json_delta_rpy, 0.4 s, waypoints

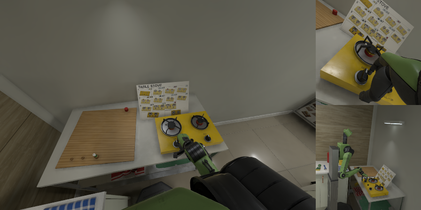R 326 -235 946, 0 0 -100, 97 -25 0, 33, tips 15 14 125, 15 80 126, 6 44 74, -10 40 66. Base. Head -18 48. Camera 125 -25 1614, 64 -21 -74, -31 -95 0

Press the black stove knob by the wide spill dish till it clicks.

{"arm": {"position": {"x": -4.1, "y": -2.3, "z": 9.5}, "rotation": {"roll": 0.0, "pitch": 0.0, "yaw": -0.5}, "thumb": {"thumb_x": 0.1, "thumb_y": -0.3, "thumb_z": 0.0}, "index": {"index_x": -0.1, "index_y": 0.3, "index_z": 0.0}, "middle": {"middle_x": 0.0, "middle_y": 0.3, "middle_z": -0.7}, "ring": {"ring_x": 0.0, "ring_y": 0.3, "ring_z": -0.6}}}
